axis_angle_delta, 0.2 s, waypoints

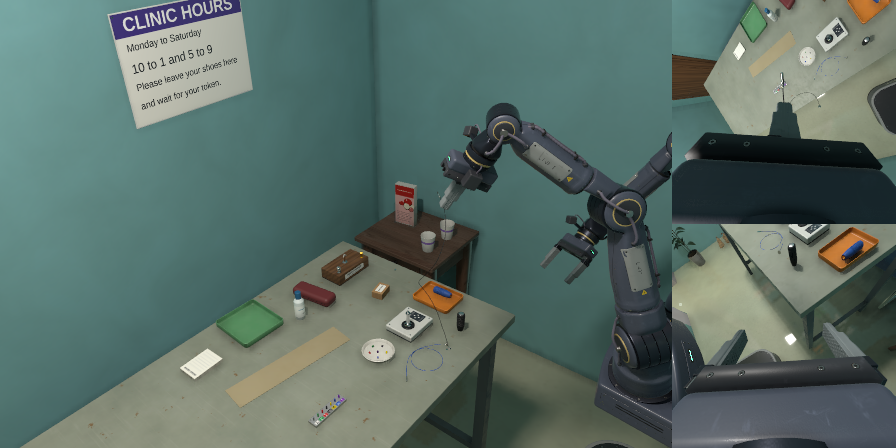R 418 -65 953, 22 72 -65, 89 -42 -16, 110. L 469 433 1380, 42 24 -87, -54 -71 -46, 0. Base. Camera -224 1340 1994, 66 -55 -50, -67 -74 -7

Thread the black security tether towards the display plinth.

right position: 0.0 0.0 0.0
left position: 0.0 0.0 0.0; rotation: -0.13 -0.89 0.44 0.3
base: 0.5 -0.5 0.2
